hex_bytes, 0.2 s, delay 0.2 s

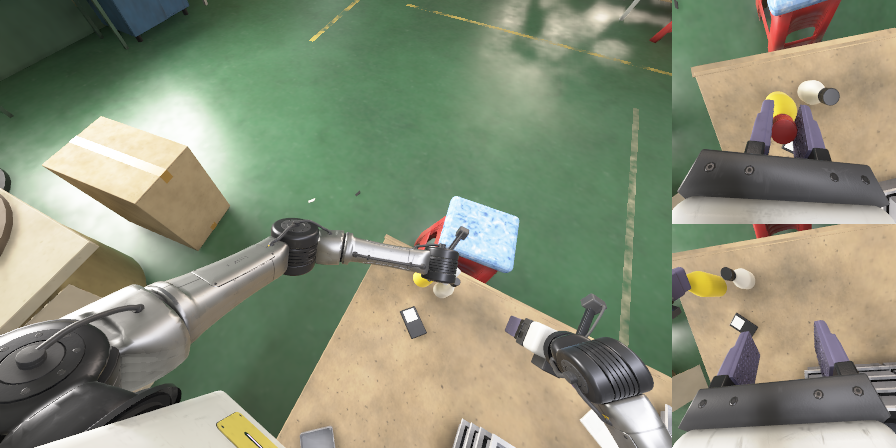R 415 583 38, 17 93 33, 89 0 -46, 64. L 294 697 228, 35 89 29, 63 0 -78, 25. Base. Camera 882, 0 89 46, 100 0 0

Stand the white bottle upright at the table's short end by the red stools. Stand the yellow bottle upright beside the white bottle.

8008008008008008005297BB808891800800800FF3800800800
